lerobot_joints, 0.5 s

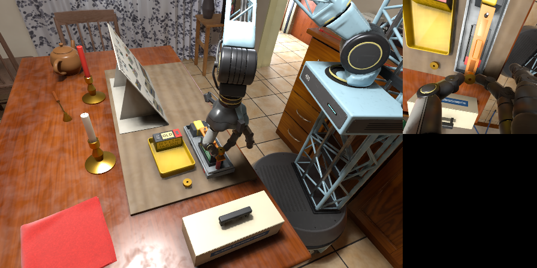R joints 27 55 71 122 -66 58 -126, 548 240 116, 0 0 -100, -88 -48 0, 21, tips 0 -23 175, 30 94 176, 0 21 177, -30 95 176. Torso joints 470. Camera 680 741 648, -10 -72 -68, -100 7 7
{"j1.pos": 26.6, "j2.pos": 55.2, "j3.pos": 70.6, "j4.pos": 121.7, "j5.pos": -66.4, "j6.pos": 57.7, "j7.pos": -126.5, "grip.pos": 14, "thumb_x.pos": 0.0, "thumb_y.pos": -23.2, "thumb_z.pos": 175.0, "index_x.pos": 30.3, "index_y.pos": 94.2, "index_z.pos": 176.4, "middle_x.pos": 0.0, "middle_y.pos": 21.5, "middle_z.pos": 177.4, "ring_x.pos": -30.3, "ring_y.pos": 94.9, "ring_z.pos": 176.3, "t1.pos": 470.0}

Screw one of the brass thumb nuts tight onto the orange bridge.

{"j1.pos": 26.1, "j2.pos": 55.7, "j3.pos": 69.6, "j4.pos": 121.7, "j5.pos": -67.3, "j6.pos": 57.1, "j7.pos": -126.1, "grip.pos": 4, "thumb_x.pos": 0.0, "thumb_y.pos": -14.7, "thumb_z.pos": 172.5, "index_x.pos": 30.3, "index_y.pos": 94.3, "index_z.pos": 176.4, "middle_x.pos": 0.0, "middle_y.pos": 7.3, "middle_z.pos": 172.6, "ring_x.pos": -30.3, "ring_y.pos": 94.7, "ring_z.pos": 176.3, "t1.pos": 470.1}
